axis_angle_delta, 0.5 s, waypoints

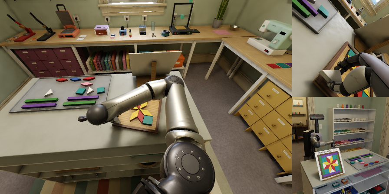R 421 -202 61, 0 1 -100, 50 -87 0, 24, tips 14 21 104, 20 57 105, 5 58 105, -9 36 47. Base. Head -50 47. Camera 101 -65 555, 44 -52 -73, -77 -64 0

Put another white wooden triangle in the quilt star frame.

position: 0.0 0.1 0.0; rotation: -0.16 0.86 -0.48 0.4; gripper: 0.9; thumb: 0.1 0.9 -0.2; index: -0.1 -0.4 -0.1; middle: 0.0 -0.5 -0.1; ring: 0.0 0.0 0.0
base: -6.1 -6.1 0.1
head: 0.3 0.0
